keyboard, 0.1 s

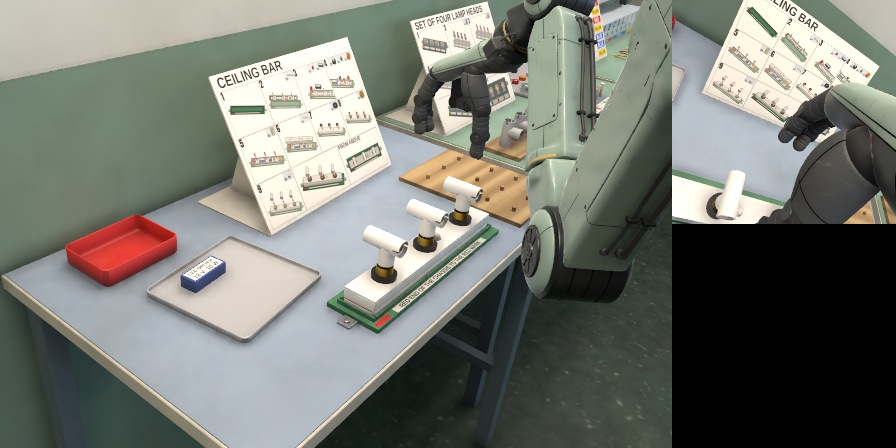R 204 373 935, 0 100 0, -61 0 79, 92, tips 20 0 149, 30 110 150, 8 112 150, -14 48 80. Base. Camera 624, 4 50 86, 100 -7 0

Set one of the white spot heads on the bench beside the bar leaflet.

> a10 f9 s12 e4 x19 thumb 0 4 0 index 0 -3 0 middle 0 -3 0
